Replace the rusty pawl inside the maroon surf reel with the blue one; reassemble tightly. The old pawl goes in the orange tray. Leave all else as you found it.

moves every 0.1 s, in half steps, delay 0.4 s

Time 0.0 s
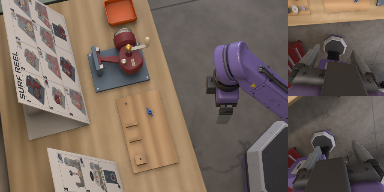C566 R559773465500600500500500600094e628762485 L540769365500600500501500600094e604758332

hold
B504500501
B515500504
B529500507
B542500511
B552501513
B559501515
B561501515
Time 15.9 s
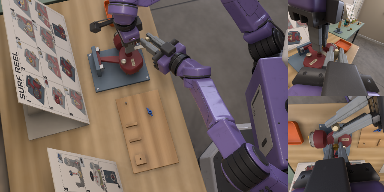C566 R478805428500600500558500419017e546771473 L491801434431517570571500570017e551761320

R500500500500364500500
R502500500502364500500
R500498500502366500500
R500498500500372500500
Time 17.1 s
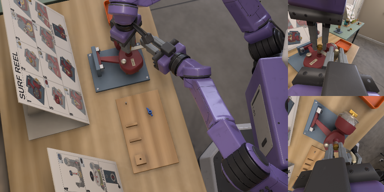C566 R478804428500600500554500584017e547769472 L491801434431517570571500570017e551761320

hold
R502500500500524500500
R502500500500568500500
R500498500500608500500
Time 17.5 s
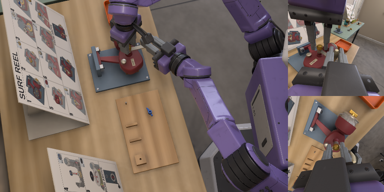C566 R478804428500600500553500584026e547769472 L491801434431517570571500570017e551761320

R500498500500630500500
R500500500500634500500
R502500500500636500500
R500500500500636500500e494510506
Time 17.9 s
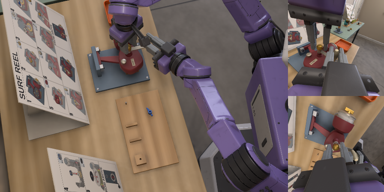C566 R478804428500600500572500570026e547769472 L491801434431517570571500570017e551761320

R500500500500636500500
R500500500500634500500
R500500498500634500500
R502500498500634500500
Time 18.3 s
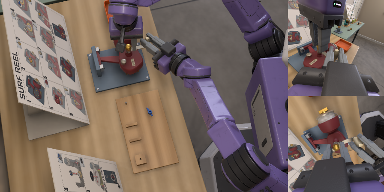C566 R478804428500600500599500484026e546770472 L491801434431517570571500570017e551761320

R500500500500636500500
R500500500500636500500
R500500500500636500500
R500500500500636500500
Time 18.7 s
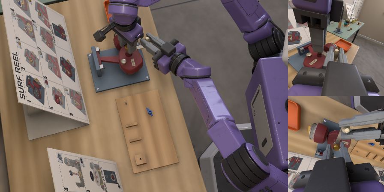C566 R478804428500600500555500417026e545771473 L491801434431517570571500570017e551761320

R500498500500634500500
R500498500500634500500
R500500500500636500500
R502500500500636500500
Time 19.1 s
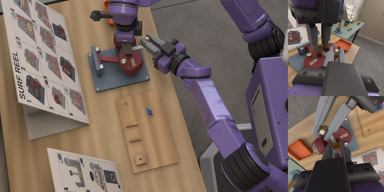C566 R478804428500600500475500403026e545772474 L491801434431517570571500570017e551761320

R502500500500636500500
R500500500500634500500
R500500500500634500500
R500500498500636498500
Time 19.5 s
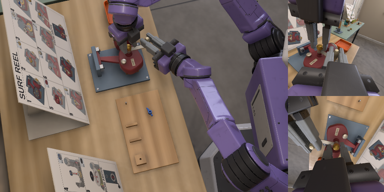C566 R478804428500600500412500453026e544773474 L491801434431517570571500570017e551761320

R500500500500636498500
R500500500500636500500
R502500500500634500500
R502500500500610500500
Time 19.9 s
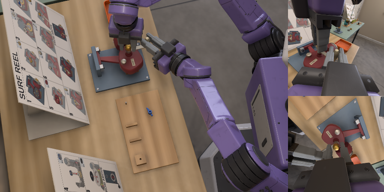C566 R478804428500600500406500534026e543774475 L491801434431517570571500570017e551761320

R500500500500566500500
hold
hold
hold
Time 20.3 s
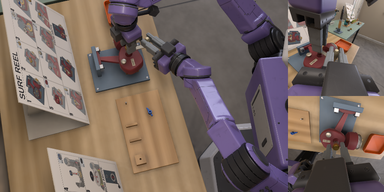C566 R478804428500600500458500591026e542776475 L491801434431517570571500570017e551761320

R500498500500500500474
hold
hold
hold
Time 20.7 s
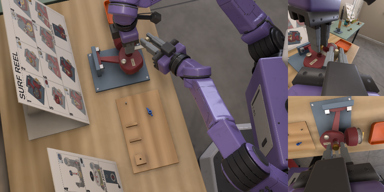C566 R478804428500600500470500595026e542776475 L491801434431517570571500570017e551761320

R502500498500492500500
R502500498500454500500
R502500500500410500500
R500500500500378500500
R500500500500368498500
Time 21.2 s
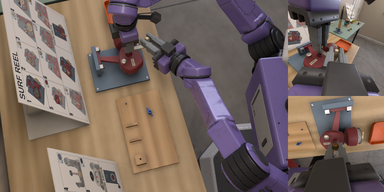C566 R478804428500600500469500595017e542776475 L490801434431517570571500570017e551761320

R500500500500366498500
R502500498500364500500
R502500498500364500500
R502500500500364500500
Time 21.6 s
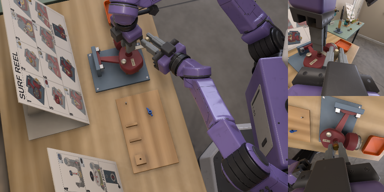C566 R478804428499600500425499566017e543775475 L491801434431517570571500570017e551761321

R502500500500364498500
R502500500500364500500
R502500500502366500500
R502500500502366500500
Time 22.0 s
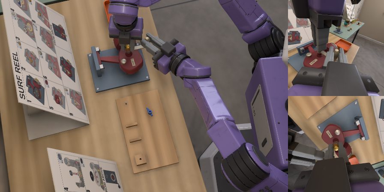C566 R478804428499600500401499489017e544773474 L490801434431517570571500570017e551761321

R502500500502366500500
R500500500500364500500
R500500500500364500500
R500500500500364500500
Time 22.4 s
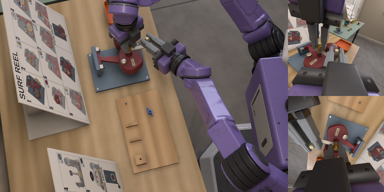C566 R478804428499600500441499419017e545772474 L491801434431517570571500570017e551761320

R500500500502364500500
R500500500502364500500
R500500500500364500500
R500500502500366500500
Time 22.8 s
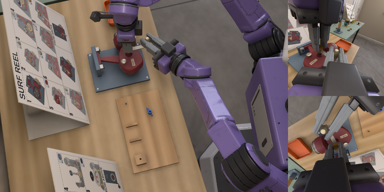C566 R478804428500600499520499402017e546771473 L491801434431517570571500570017e551761320

R500500502500366500500
R500500500500364502500
R500500500500364500500
R500500500500364500500
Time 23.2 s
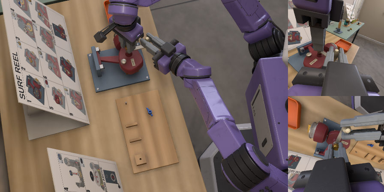C566 R478804428500600500586500449017e546770473 L491801434431517570571500570017e551761320

R500500500500364500500
R500500500500372500500
R500500500500412500500
R500500500500456500500
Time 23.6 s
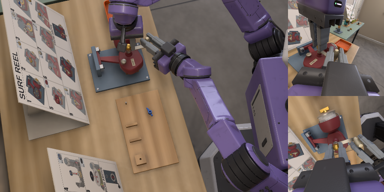C566 R478804428500600500596500530017e546769472 L491801434431517570571500570017e551761320

hold
hold
hold
R500500500500500500515
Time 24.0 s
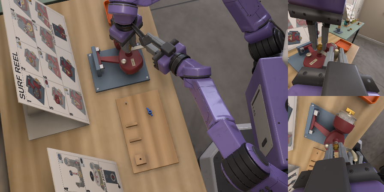C566 R478804428500600500558500581017e547769472 L491801434431517570571500570017e551761320

R500500500500500500509
hold
hold
R502498500500508500500
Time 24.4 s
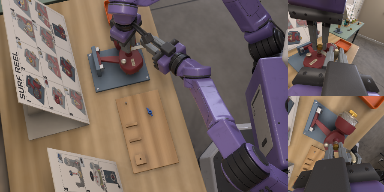C566 R478804428500600500554500584017e547769472 L491801434431517570571500570017e551761320

R502498500500546500500
R500498498500590500500
R500500498500622500500
R500500500500632500500
R500500500500634500500
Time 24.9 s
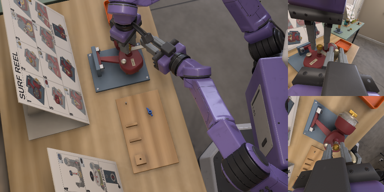C566 R478804428501600500556500583026e547769472 L491801434431517570571500570017e551761320

R500500500500636500500
R500500500500636500500
R502500500500636500500e494510504
R502500500500636500500
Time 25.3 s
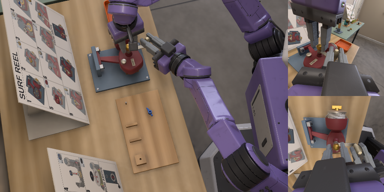C566 R478804428500600500597500526026e547769472 L491801434431517570571500570017e551761320

R500500500500636500500
R500500498500634500500
R500500500500634500500
R500500500500634500500
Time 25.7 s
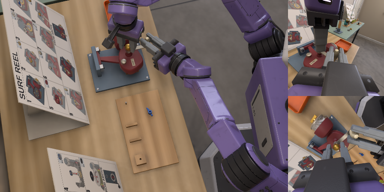C566 R478804428500600500584500445026e546771473 L491801434431517570571500570017e551762320

R500500500500636500500
R500500500500636500500
R500500500500636500500
R500498500500636500500
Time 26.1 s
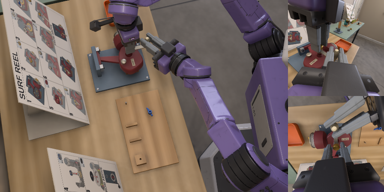C566 R478804428500600500516500401026e545772473 L491801434431517570571500570017e551762320

R502498500500636498500
R500500500500636498500
R500500500500636500500
R500500498500634500500
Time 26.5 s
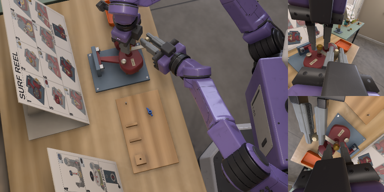C566 R478804428499600500438500422026e545773474 L491801434431517570571500570017e551762320

R502500498500634500500
R502500500500636500500
R500500500500636500500
R500500500500636500500
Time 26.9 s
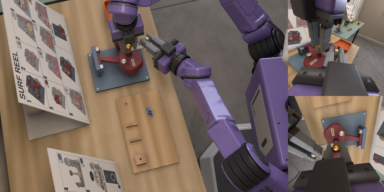C566 R478804428500600500400500494026e544774474 L490801434431517570571500570017e551762320

R500500500500628498500
R500500500500588500500
R500500500500544500500
hold
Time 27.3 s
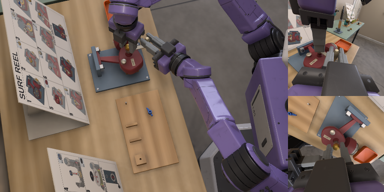C566 R478804428500600500428500570026e543775475 L491801434431517570571500570017e551762320

hold
hold
R500500500500500500474
hold
